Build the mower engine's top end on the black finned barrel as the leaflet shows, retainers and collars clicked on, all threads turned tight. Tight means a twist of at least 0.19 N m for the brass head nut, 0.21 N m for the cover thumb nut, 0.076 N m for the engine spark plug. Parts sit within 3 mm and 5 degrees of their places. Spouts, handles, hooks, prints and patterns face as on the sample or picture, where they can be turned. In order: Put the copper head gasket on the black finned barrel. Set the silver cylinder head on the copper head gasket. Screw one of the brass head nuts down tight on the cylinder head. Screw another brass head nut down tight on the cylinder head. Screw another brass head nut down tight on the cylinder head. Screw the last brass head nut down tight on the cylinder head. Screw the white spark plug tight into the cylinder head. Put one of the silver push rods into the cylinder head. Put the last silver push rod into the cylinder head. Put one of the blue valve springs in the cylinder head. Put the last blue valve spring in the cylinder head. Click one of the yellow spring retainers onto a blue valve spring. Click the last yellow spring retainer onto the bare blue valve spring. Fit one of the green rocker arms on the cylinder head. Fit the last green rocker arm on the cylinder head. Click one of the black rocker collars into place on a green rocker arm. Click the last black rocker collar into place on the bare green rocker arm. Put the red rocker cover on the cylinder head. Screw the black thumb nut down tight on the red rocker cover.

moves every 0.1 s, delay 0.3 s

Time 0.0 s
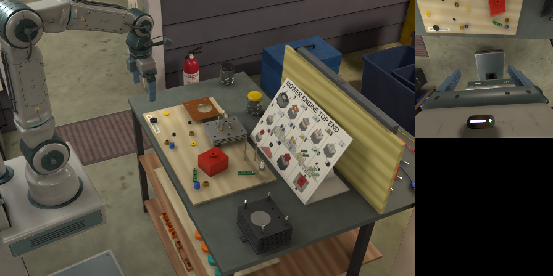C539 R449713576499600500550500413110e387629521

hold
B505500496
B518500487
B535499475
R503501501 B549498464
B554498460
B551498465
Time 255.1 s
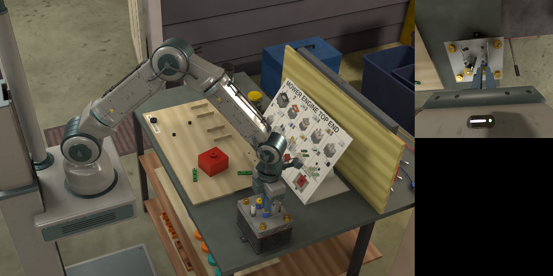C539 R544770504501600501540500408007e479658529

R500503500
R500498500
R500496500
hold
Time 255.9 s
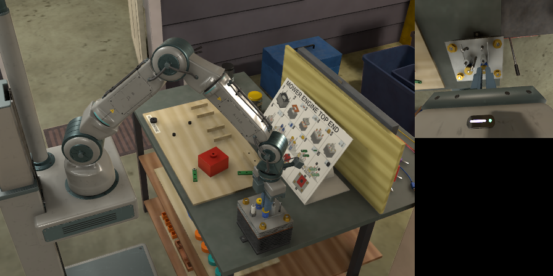C539 R544769504500600501540501408007e478657529

hold
hold
hold
hold
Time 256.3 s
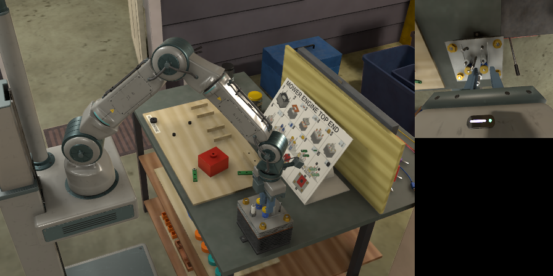C539 R544769504500600501540501408027e478657529

R500502500
R500504500
R500505500
R500504500
hold
R500501500
hold
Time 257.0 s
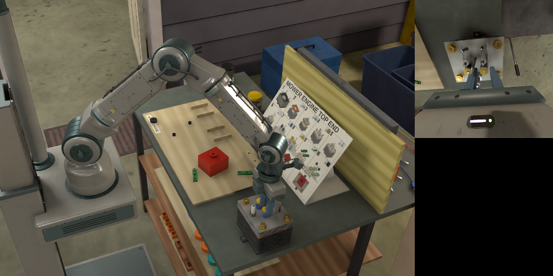C539 R544770504500600501540501408027e479658529

hold
R500500500500500500473
hold
hold
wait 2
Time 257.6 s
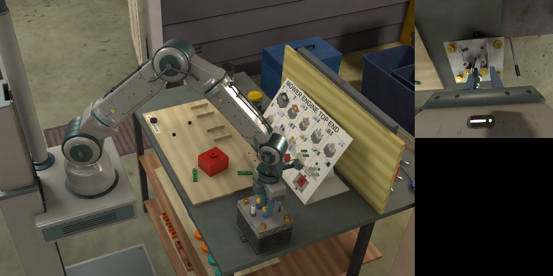C539 R544770504500600501540501408019e479658529

hold
R500499500
R500498500
hold
hold
R500498500500500500510
R500498500500500500508
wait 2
R499500500
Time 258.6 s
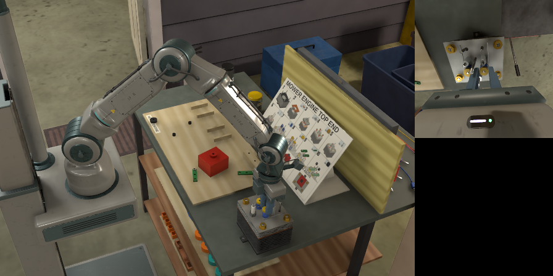C539 R544770504500600501540501408029e479658529

hold
hold
hold
R500496500
R499491501500501500500
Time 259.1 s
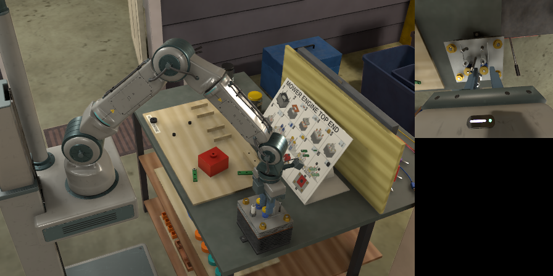C539 R544770504500600501540501408027e479658529

R493483508500503500500
R485478518500508500500
R475482530500518500500
R467491539500528500505
R464500543500535500500
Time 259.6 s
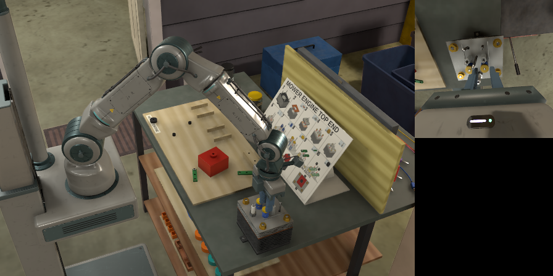C539 R543767505499600501538501407027e477656529

R465504543500538500500
R466508541500539500500
R467511540500539501500
R467512539500540501500e482496530
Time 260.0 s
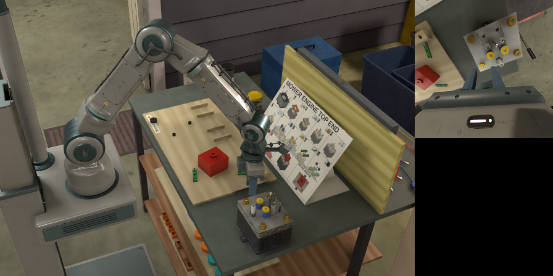C539 R531762519500600501505501400032e466648539

R468513538500540500500e482498530
R467515538500540500500e482499530
R467517538501540500500e484502529
R468519539501539500500e485504529
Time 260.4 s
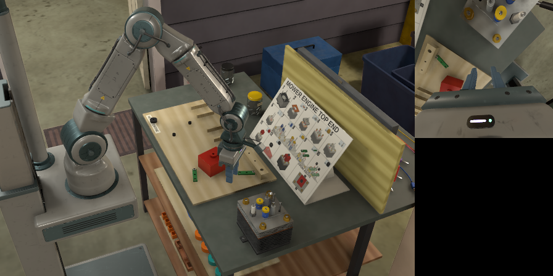C539 R517766535499600500452500412032e458645550

R468521539500538500500
R467525539500536500500
R468528537500532500500
R473530532500521500500
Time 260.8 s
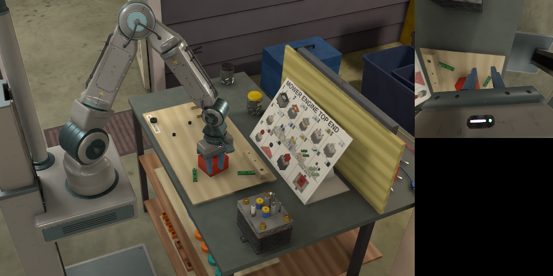C539 R504773550500600501413500450032e451645562

R480530524500510500500
R488523514
R495514505
R499505502
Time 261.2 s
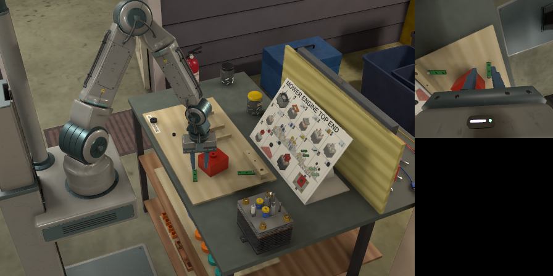C539 R490785566500600500400500492032e448651576

R500502500
hold
hold
hold
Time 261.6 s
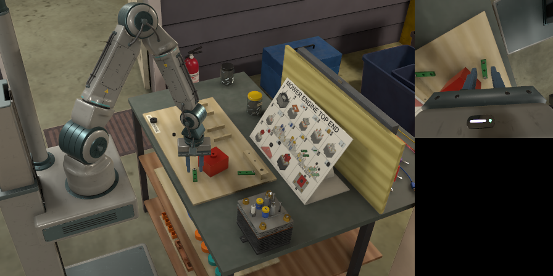C539 R488790568500600500400500493032e450653577

R500508500
R500517500
R501522500
R501519500
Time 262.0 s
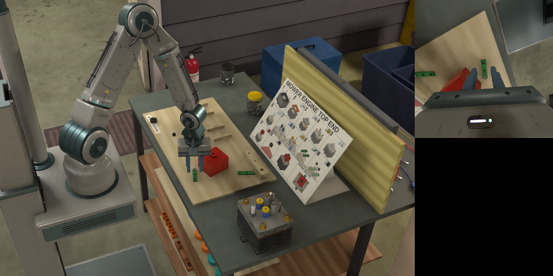C539 R488790568500600500400500493032e451653577

R500515500
R500510500
R500505500
hold
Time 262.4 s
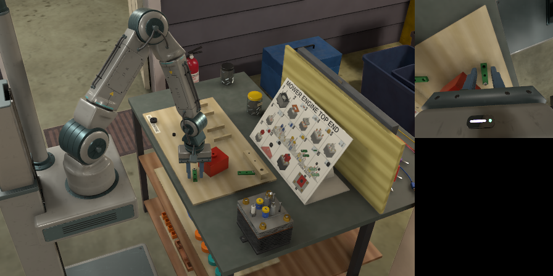C539 R488798568500600500400500493032e458657577

hold
R500500500501500500479
hold
hold
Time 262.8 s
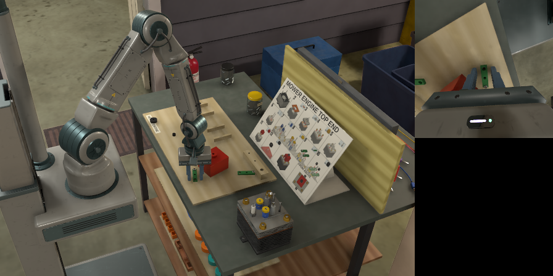C539 R488800568500600500400500493032e460659576

hold
hold
R500500500500500501495
hold
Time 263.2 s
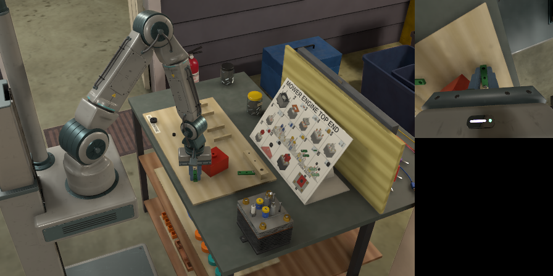C539 R488800568500600501400500493014e461659575

hold
hold
R500496499
R501490499500499499500
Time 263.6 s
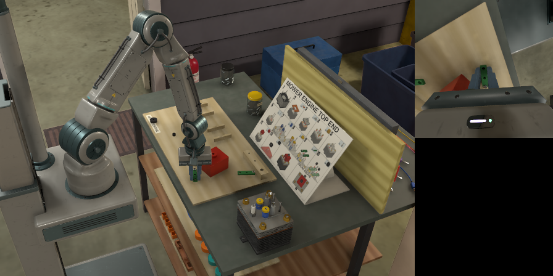C539 R488800569499600501400499493014e461659576

R504479496500496499500
R508469492500491500500
R517463485500481501500
R525462478500471500500
R532465473500465500500
